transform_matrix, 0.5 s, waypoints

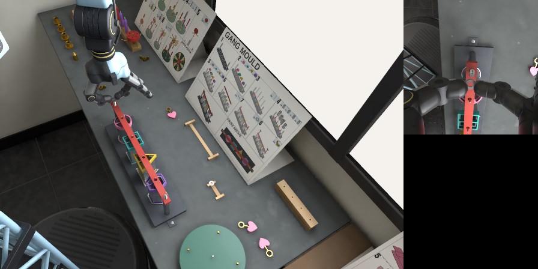R 405 -140 155, -1 2 -100, 69 -72 -2, 7, tips 0 -17 158, 30 105 172, 0 14 160, -30 106 171. Camera -172 -514 905, 57 9 -82, 23 -97 6
matrix: 0.722 0.692 -0.014 0.405 0.692 -0.722 0.020 -0.140 0.003 -0.024 -1.000 0.155; gripper: 0.007; thumb: 0.000 -0.017 0.158; index: 0.030 0.105 0.172; middle: 0.000 0.014 0.160; ring: -0.030 0.106 0.171

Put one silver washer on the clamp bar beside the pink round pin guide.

matrix: 0.721 0.693 -0.014 0.410 0.693 -0.721 0.021 -0.136 0.004 -0.025 -1.000 0.144; gripper: 0.000; thumb: 0.000 -0.014 0.156; index: 0.030 0.111 0.168; middle: 0.000 0.009 0.158; ring: -0.030 0.106 0.172
